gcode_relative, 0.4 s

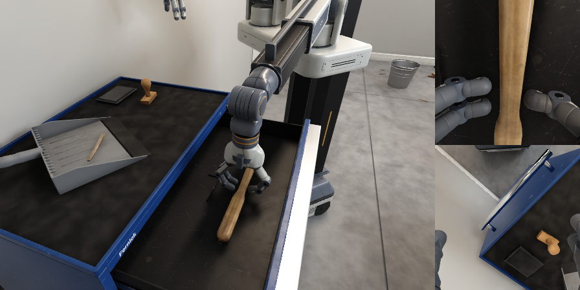R 538 18 351, 0 0 -100, 0 100 0, 126, tips 0 -75 146, 12 74 147, -12 74 147. L 559 567 23, 2 1 -100, -70 71 -1, 30, tips 0 24 130, 12 -23 131, -12 -23 131. Camera 814 1002 534, -32 -74 -59, -91 41 -2

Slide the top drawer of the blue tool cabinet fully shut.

T2 G91 G1 X-16.2 Y14.9 Z69.3 A-0.2 B0.1 C0.0 S89.8
T2 M100 (thumb) 0.0 27.6 15.3
T2 M100 (index) 0.0 -27.3 15.7
T2 M100 (middle) 0.0 -27.2 15.4
